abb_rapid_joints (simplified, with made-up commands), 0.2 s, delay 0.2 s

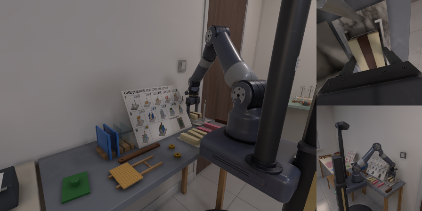R joints 23 51 83 0 47 -29, 507 -186 57, -1 1 -100, 10 -100 -1, 83. Torso joints 526. Base. Camera -186 622 385, 78 -57 -25, -59 -81 0
MoveAbsJ [22.7,50.8,82.9,0.2,46.9,-28.5], v10, fine, tool0;
g_MoveTo 83.2;
Set_torso [526.4];
Set_base [0.0,0.0,0.0];

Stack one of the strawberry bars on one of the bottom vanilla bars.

MoveAbsJ [22.7,49.0,83.1,0.2,48.5,-28.5], v80, fine, tool0;
Set_base [0.0,0.1,0.0];
